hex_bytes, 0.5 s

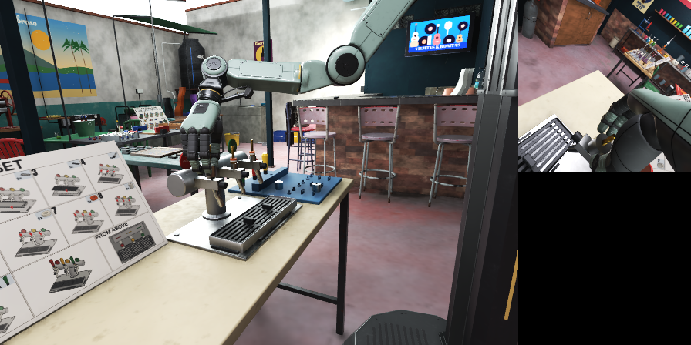R -133 171 743, 0 100 0, -29 1 -96, 36, tips 20 29 149, 30 83 150, 8 84 150, -14 48 80. Base. Camera 1149, -1 25 97, 100 4 0

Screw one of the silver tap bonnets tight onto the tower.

800800800800800800C5B7FE83C8007F97D47FE8017C57FE800800800800800800
